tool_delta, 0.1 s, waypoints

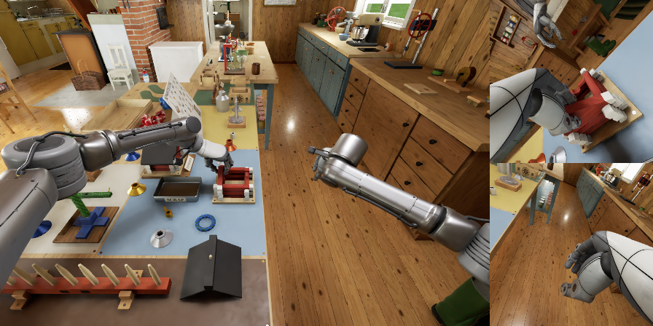R 263 526 612, -17 98 12, 35 -5 93, 28, tips 15 29 134, 26 72 135, 7 73 135, -11 44 71. L -91 545 650, 9 96 27, -100 9 1, 13, tips 16 -34 134, 25 -63 136, 7 -64 136, -11 -46 60. Base. Head 0 38. Camera 648, 0 62 79, 100 0 0

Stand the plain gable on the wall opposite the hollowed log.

R499501501500500500501t500499500i500501500m500500499r500500500 L500500500500500500502t500501500i500499500m500499500r500501501 B501500500 E495500
